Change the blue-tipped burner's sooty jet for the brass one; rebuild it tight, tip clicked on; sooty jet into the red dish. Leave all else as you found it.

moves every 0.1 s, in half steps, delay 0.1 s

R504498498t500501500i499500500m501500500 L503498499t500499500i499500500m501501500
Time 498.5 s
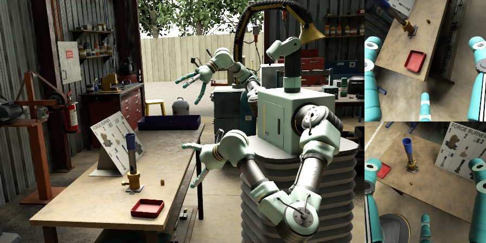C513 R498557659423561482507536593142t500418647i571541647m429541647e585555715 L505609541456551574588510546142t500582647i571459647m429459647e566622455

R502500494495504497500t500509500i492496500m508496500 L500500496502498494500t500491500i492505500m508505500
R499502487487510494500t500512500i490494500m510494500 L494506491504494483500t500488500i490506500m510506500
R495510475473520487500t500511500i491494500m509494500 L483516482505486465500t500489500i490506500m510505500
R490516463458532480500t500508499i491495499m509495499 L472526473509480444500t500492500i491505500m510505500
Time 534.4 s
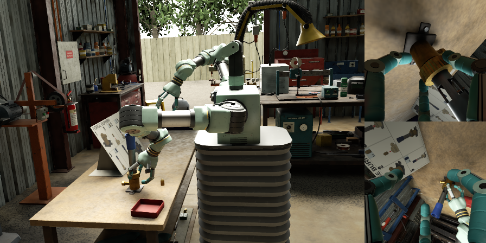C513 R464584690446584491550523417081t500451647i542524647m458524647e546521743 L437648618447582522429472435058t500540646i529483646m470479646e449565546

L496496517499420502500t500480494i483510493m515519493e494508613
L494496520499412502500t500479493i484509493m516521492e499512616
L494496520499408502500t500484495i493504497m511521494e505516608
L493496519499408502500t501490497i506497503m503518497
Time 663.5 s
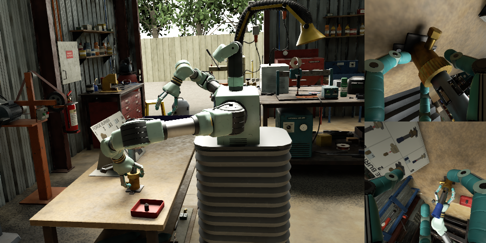C513 R464584691447584490551522417080t500452647i541524646m458524646e528557754 L430649615515582554428471563069t500544647i532481646m460476647e453574528

L514496500501440498500m502502499
L514498500501446498500e504472493
L514498500500448500500i501499501e505490489
L516498501501448498500e505516489
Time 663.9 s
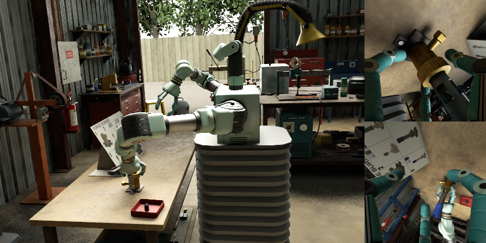C513 R463584691447584490550522417080t500452647i541524646m458524646e528556754 L431649615495582557410471533073t500545647i538478646m461477646e455568523

L515496502500444500500
L515500502500438500500
L513496506502434501500
L513496509502422501500
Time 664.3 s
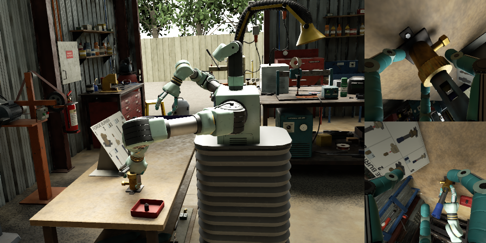C513 R464584691447584490551522417080t500452647i541524646m458524646e528556754 L433649615476583551404472501073t500545647i538477647m461478646e456572521

L516496515502408501500e472532570
L517496518502410501500e457472612
L513494518501422503500e456406643
L507496512499436502500e468400639
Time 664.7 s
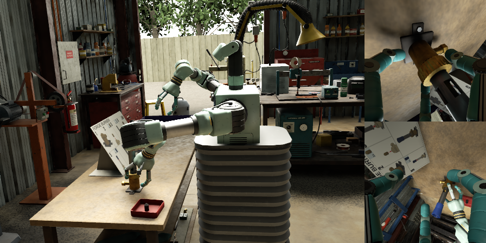C513 R463584691447584490550523417080t500452647i541524646m458524646e528556754 L435648617454582533416472453073t500545647i538477647m461478646e452576531

L505496508499440502500e482448614
L505498510500428500500
L505498515500410500500
L503498521500396500500
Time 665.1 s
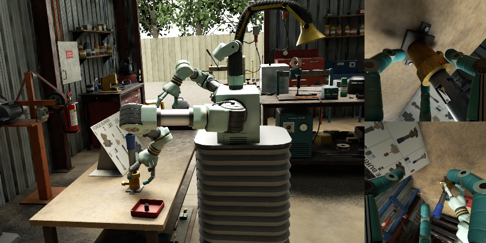C513 R464584691447584490550522417080t500452647i541524646m458524646e528556754 L436648619444582512443472423073t500545647i538477647m461478646e448565552

L499496523498390499500e507520630
L498498522498390499500
L494496520500390500500
L489496517500390500500
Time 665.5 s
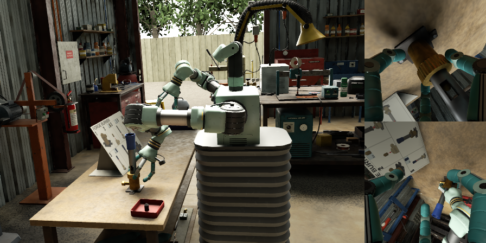C513 R464584691447584490550522417080t500452647i541524646m458524646e528557754 L435649622449582474503471404073t500545647i538477647m461478646e448569575

L487496513500392500500
L490498508500420500500
L495498504500458500500
hold
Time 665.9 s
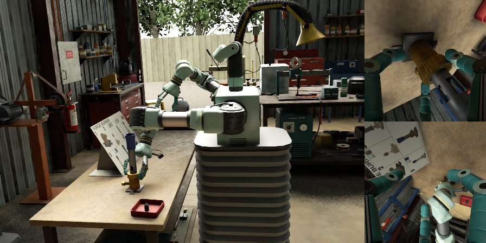C513 R463584691447584490551522417080t500452647i541524646m458524646e528557754 L433648624473582450556471423073t500545647i538477647m461478646e451574587

hold
hold
Lt500497500i498502500m502501501
L502498497500502500500t500495500i496503500m504502501
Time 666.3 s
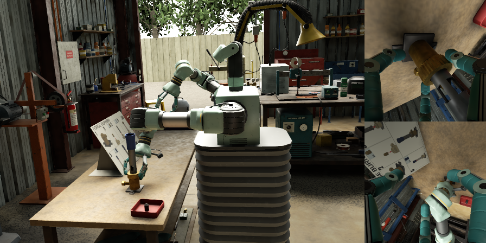C513 R464584691447584490551522417080t500452647i541524646m458524646e528557754 L433648624474582449558471424073t500545647i538478647m461478646e451575588

L502498497500504500500t500494499i495503499m504502500
L502498497500508500500t500500499i495503500m505503500
L505496496502518501500t500495499i495503499m505503499e497504493
L506496494502530501500t500480495i478512492m523513492
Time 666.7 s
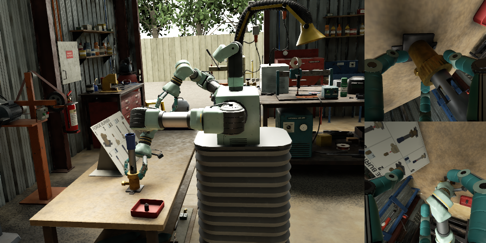C513 R464584691447584490551522417080t500452647i541524646m458524646e528557754 L433648624473582450556471422065t500542646i533481647m465480647e451575588

L511496490500552500500t500466487i464521480m538522480
L512498489500572500500t500461483i463522475m542526473
L516498486500586500500t500468487i484510490m531525481
L512498484500590500500t500475491i492505496m523522488
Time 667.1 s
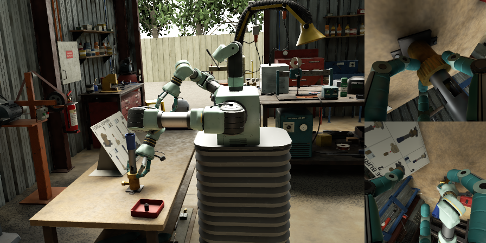C513 R463584691447584490551522417080t500452647i541524646m458524646e528557754 L434648623457582462527472408044t500539646i514491639m472478645e450573582

L511496483500592500500t500482495i500500501m514519494
L508496479500592500500t500488498i507497504m505515498
L506498480500590500500t500492499i510495505m501512499
L504498479498590499500t500494499i511494504m499510499
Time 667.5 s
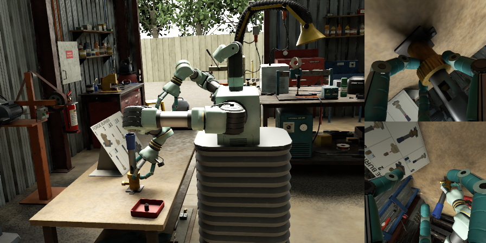C513 R464584691447584490551522417080t500452647i541524646m458524646e528557754 L436648620443582491474472408048t500539646i518490642m470479646e448570569

L500498478498590499500t500496499i509494502m499508499e506492383
L495498478500590500500t500497499i507496501m499506499e513488375
L491498480500590500500t500493499i501500500m504508499e520486373
L489496481500590500500t500488497i492505497m512512496
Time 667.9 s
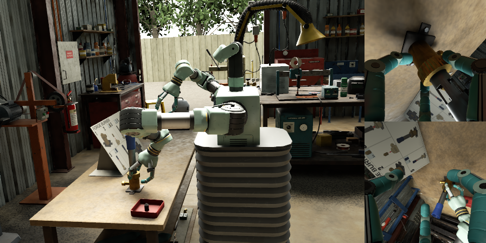C513 R464584691447584490551522417080t500452647i541524646m458524646e528557754 L436649618447582521429471435059t500540646i528484645m466479646e448568549

L486498481500592500500t500479494i481511492m523518491e532500383
L485498483500590500500t500475492i477513489m528522487e532500402
L487498487501580498500t500479494i488507495m523521490e525494435
L490498489501568498500t500485496i501499502m515518494e513468475
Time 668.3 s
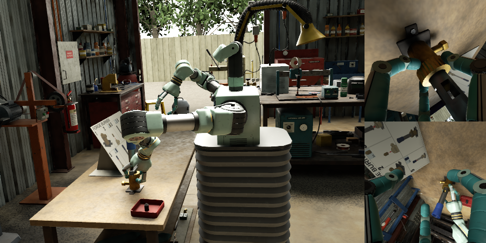C513 R463584691447584490550522417080t500452647i541524646m458524646e528557754 L434649616467582546406471483045t500537646i514492640m468478646e453567529

L491498492501560498500t500491498i508495504m508515497e502442511
L493498493500550500500t500495499i511492504m503512498
L492498495500538500500t500496499i512493503m502509499e496448533
L490498496501532503500t500497499i509495502m501506499
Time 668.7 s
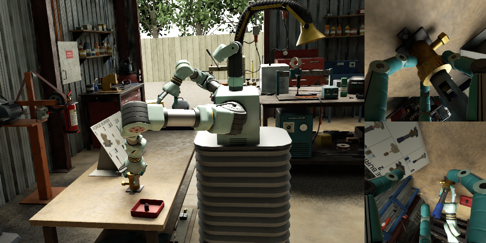C513 R463584691447584490550522417080t500452647i541524646m458524646e528557754 L433649615486582555406472517054t500539646i522487644m466480646e455559527

L490498496502530501500t500494499i503499501m505507498
L492498497500530500500t500491498i494504498m513512495
L494498498500534500500t500484496i484510494m524519491
L491498499500544500500t500480494i479512490m530522487e500584474
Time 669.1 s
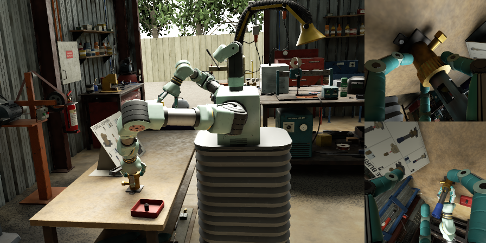C513 R464584691447584490550522417080t500452647i541524646m458524646e528557754 L431649615496582557411471535055t500537646i524486644m465478646e455558528

L489498498501554498500t500483495i488507494m524520490e498594485
Re497500498 L487498499501564498500t500490497i504498502m514517495e492590509
L484498499500576500500t500494499i509494504m508514497e483574541
Re497500498 L485498502500584500500t500497499i512491505m505512498e475548577
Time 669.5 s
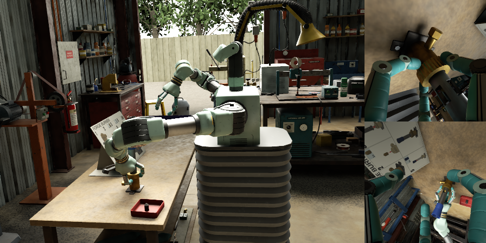C513 R464584691447584490550522417080t500452647i541524646m458524646e528557754 L430649616515582555428471563047t500537646i516491641m467478646e454572526

L484498506500588500500t500498499i511494503m504509498
R501494498 L487496509501578498500t500498500i508496502m505506499
L493496507501550498500t500495499i501500500m510508497
Lt500490498i491505497m518513494
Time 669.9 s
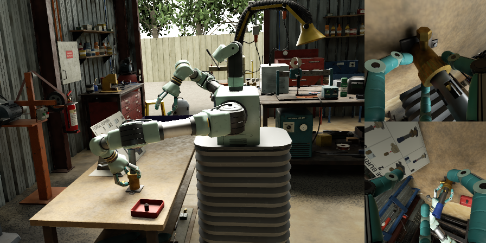C513 R463584691447584490551522417080t500452647i541524646m458524646e528557754 L428649616540582541467471590059t500538646i528484645m463479647e450578540

Lt500482495i481511492m528519489
hold
Lt500486496i494504498m520517493
Lt500492498i502499501m510510497
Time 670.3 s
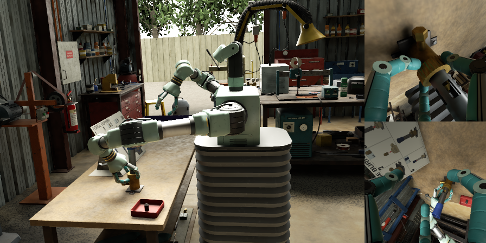C513 R464584691447584490550522417080t500452647i541524646m458524646e528557754 L428649617542581539471471591046t500537646i514492640m468478646e449578544

L500496496499492502500t500499500i503498501m501502500
L503498492499476502500t500501500i504498501m498500500
L509498487497448501500t500503500i504497501m497500500e516490434
L516498486498424499500t500504500i504497501m497500500e525488409
L520496487500416500500t500506500i509494502m495499500e528482408
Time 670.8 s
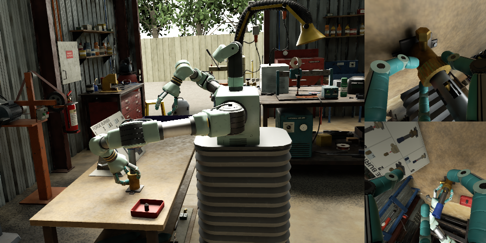C513 R463584691447584490551522417080t500452647i541524646m458524646e528557754 L428649616536582544460471587052t500539646i518490642m465476646e450578539

L520498491502420501500i515491503m494499500
L518496495502426501500i515492503m495500500
L515494498501434498500i512494503m499501500
L515496498501440498500i507496502m502502500
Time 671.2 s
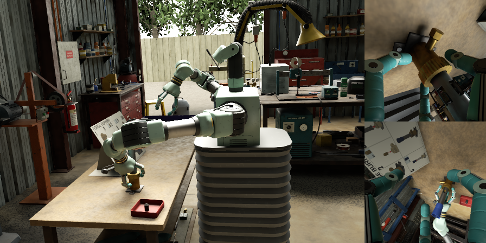C513 R464584691447584490550522417080t500452647i541524646m458524646e528557754 L430649615511582556423471558069t500544646i531482645m460475646e455574525

L514498500501446498500e504478493
L516498501500448500500e505500489
L518498502500446500500e504524490
L515498502500440500500i501500500e501534491
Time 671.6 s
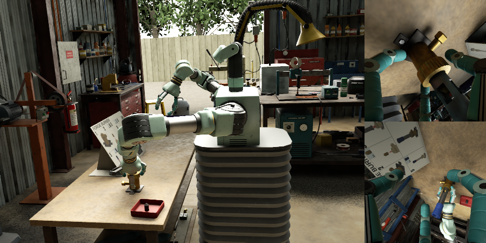C513 R464584691447584490551522417080t500452647i541524646m458524646e528557754 L432649615492582556408472528073t500544646i538478646m461477646e456569522

L514496504502436501500e496538502
L512494508502432501500
L515498510502418501500
L515496514502406501500e469530578
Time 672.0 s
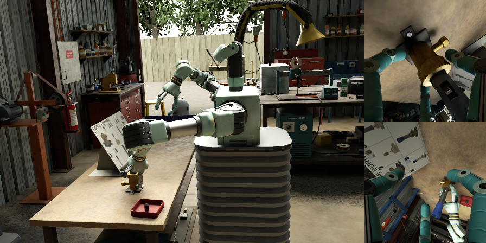C513 R464584691447584490551522417080t500452647i541524646m458524646e528557754 L434649615472582549404472492073t500544646i538478646m461477646e456575521

L514496519502412501500e459480612
L511496516502426501500e461424632
L507496512499436502500e470420628
L505496510499432502500e480454620
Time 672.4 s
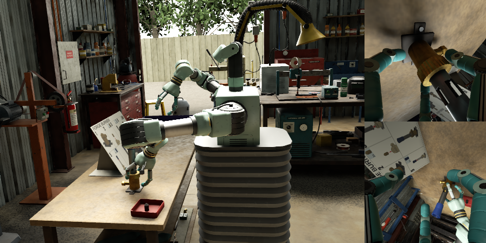C513 R464584691447584490551522417080t500452647i541524646m458524646e528557754 L435649618451582529421472446073t500545646i538478646m461477646e450574537

L506496513499416502500e488492627
L504498519500402500500e494508636
L502496523500392500500e501514636
L499496523498390499500e509518624
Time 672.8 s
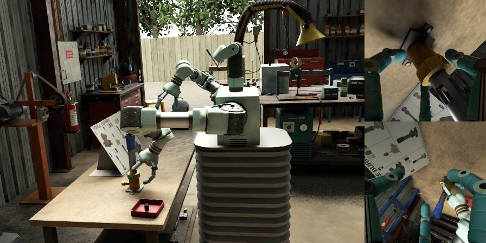C513 R464584691447584490550522417080t500452647i541524646m458524646e528557754 L435649620443582502456472415073t500545646i538478646m461477646e447568560

L496498521498390499500
L491498518500390500500
L488496516500390500500
L488498511500404500500
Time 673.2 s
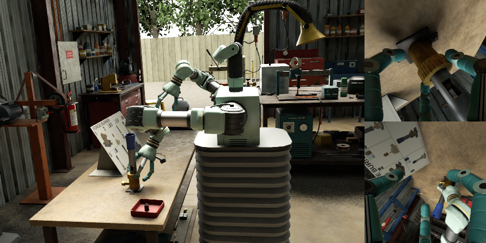C513 R464584691447584490550522417080t500452647i541524646m458524646e528557754 L434648623454582465520471406073t500545646i538478646m461477646e449572580

L494498506500440500500
L498498499500474500500
hold
hold
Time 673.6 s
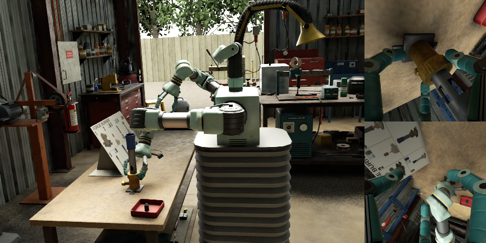C513 R463584691447584490551522417080t500452647i541524646m458524646e528557754 L433649624474582449558471424073t500545646i538478646m461477646e451575588

hold
L501498498
Lt500498500i498501500m502502500
Lt500495500i496502500m504503500
L501498498500502500500
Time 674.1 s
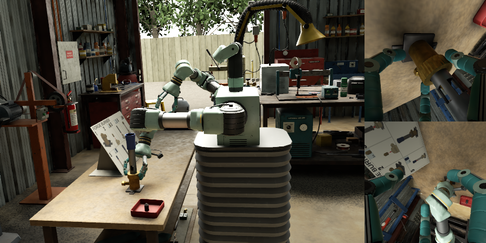C513 R464584691447584490551522417080t500452647i541524646m458524646e528557754 L433649624474582449558471424071t500544646i538479646m462478646e451576588

L502498497502504501500t500500501i496502500m504502500
L502496497502506501500t500496499i495502499m505502499
L503496495500514500500t500480495i477513492m523513492
L506498494500526500500t500466487i463522480m538522480
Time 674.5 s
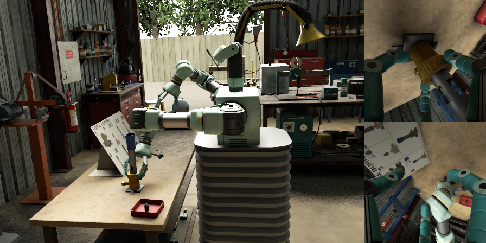C513 R464584691447584490550522417080t500452647i541524646m458524646e528557754 L433649624473582450556471422063t500542647i532481646m466480646e451575588

L510498492500548500500t500462483i462522475m542526473
L514498493500570500500t500467486i482510489m533526480
L515496488500584500500t500474491i491506496m525523487
L512496484500590500500t500481494i499502500m517520492
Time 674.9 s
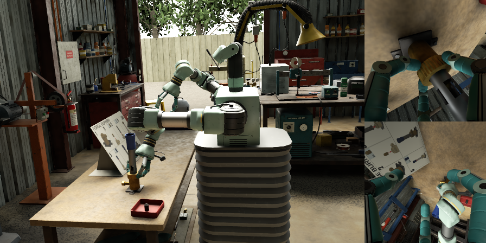C513 R464584691447584490551522417080t500452647i541524646m458524646e528557754 L434649623458582461530471409044t500539646i514491639m472479645e450573583

L512496481500592500500t500488497i505497503m509516496
L510498480498592499500t500493499i511493504m501512499
L506498480498590499500t500496500i512492505m498510500
L502498478498590499500m499509500
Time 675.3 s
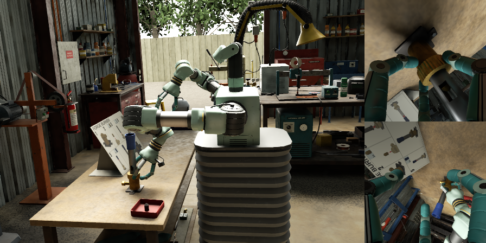C513 R464584691447584490551522417080t500452647i541524646m458524646e528557754 L436649621443582489477471407052t500540646i521488643m469479646e448570570

L498498477500590500500t500492498i502499500m504510498
L493498477500590500500t500486497i492505497m511514496e510488373
L491498477500590500500t500480494i484510492m519519491e519488374
L490496479500590500500i486509494m520519491e526486381
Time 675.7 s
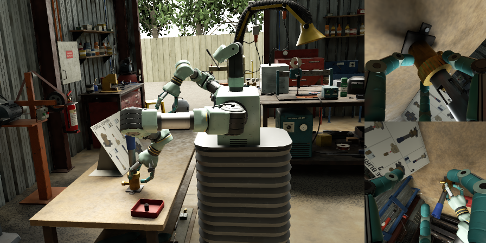C513 R464584691447584490551522417080t500452647i541524646m458524646e528557754 L436649618446582520431471434053t500539646i522487643m468479646e448568550

L489498481500590500500t500485496i495503498m516519493e531502380
L487498482500590500500t500490498i506496503m509516496e533508396
L485498486501582498500t500494499i510493505m504513498e526496429
L486500489501570498500t500496499i512493504m502510499e515470469
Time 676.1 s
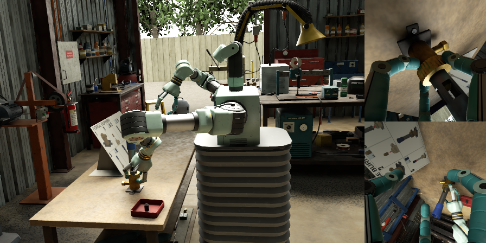C513 R464584691447584490550522417080t500452647i541524646m458524646e528557754 L434649616465582545406471481049t500539646i517490642m468479646e453567529

L488498492501562498500t500497499m502507499e504442509
L489498495500550500500t500494499i503499500m506509498
L489496495500540500500t500488497i494504497m514512495e495444537
L490496496502532501500t500480495i482510493m524518490e496464528
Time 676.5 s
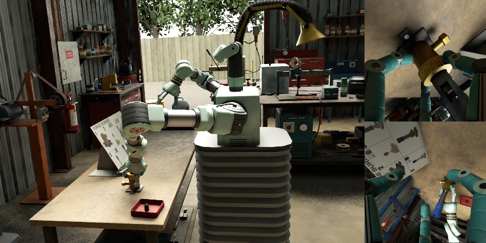C513 R464584691447584490550522417080t500452647i541524646m458524646e528557754 L433649615485582555405472516058t500540646i527484645m465480646e455560527

L489498498502528501500t500476492i478513489m530522485
L492498497500526500500t500479493i486508493m526522487
L493498496500528500500t500486496i500501500m518521492
L493498496500536500500t500493498i507495503m509517496e500570474
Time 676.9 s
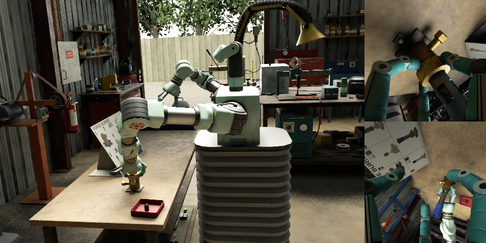C513 R464584691447584490550522417080t500452647i541524646m458524646e528557754 L432649615495582557410471533045t500536646i514491640m468477646e454557529

L490498496500548500500t500496499i511492505m505514498e498586480
L488498497500556500500t500499500i512493505m503510499e494588494
Re498498499 L486498500500568500500t500499500i509496503m504508499e489584521
L483498504500578500500t500496499i502500500m509510497e479566555
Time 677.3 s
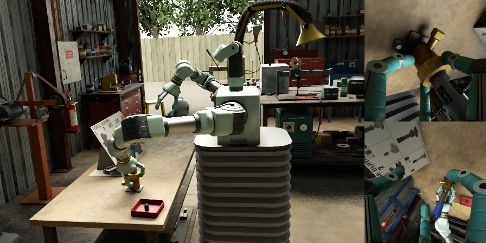C513 R464584691447584490551522417080t500452647i541524646m458524646e528557754 L430649615511582556424471558057t500538646i525484645m464479647e454570525

L484498506501586498500t500491498i493505497m517515494e472540589
Re494502498 L485496509501588498500t500485496i484509493m526518490e467520614
L489494510501568498500t500483495i484509493m527518489
L494496506500538500500t500481495m525519490
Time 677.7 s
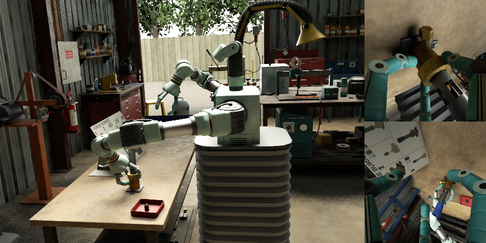C513 R463583691447584490550522417080t500452647i541524646m458524646e528556754 L428649616538582543462471588049t500537646i517490641m466479646e450578538

L498496499t500486497i500500502m518518494
Lt500491498i506496504m512516496
Lt500493499i509494504m509514497
Lt500495499i508496503m508508498
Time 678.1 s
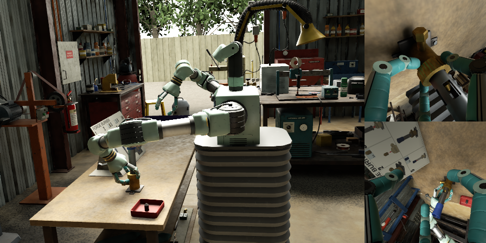C513 R464584691447584490551522417080t500452647i541524646m458524646e528557754 L428649617542582539472471591048t500537646i517490643m467478646e449578545

L500498496498494499500t500497499i501500500m504504499
L503498495498488499500t500499500i494504498m500499500
L505498492500466500500t500501500i495503498m499499500e508498458
L513498487500436500500t500503500i498501499m498499500e520492420
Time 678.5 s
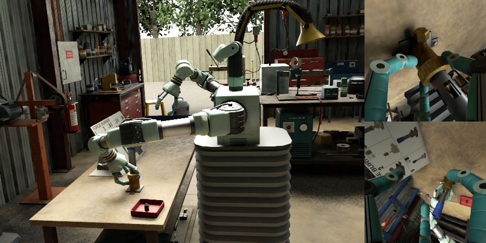C513 R464584691447584490551522417080t500452647i541524646m458524646e528557754 L427649617540582540468471590051t500538647i519489643m466476647e449578544

L519498486500418500500t500504500i502499500m497499500e526488403
L519494489500416500500t500507500i513492502m493499500
L520500491500422500500t500504500i517490503
L517494496501428498500i516491503m496501500
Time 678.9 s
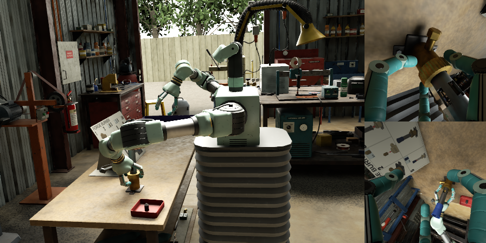C513 R464584691447584490551522417080t500452647i541524646m458524646e528557754 L429650615518583554431472567062t500543647i523486644m461475647e453575529

L514494500503436499500i511494502m501502500
L516496501503444499500e505466492
L516498501500448500500m503502500e503482495
L516498501500448500500i502499500e504506490
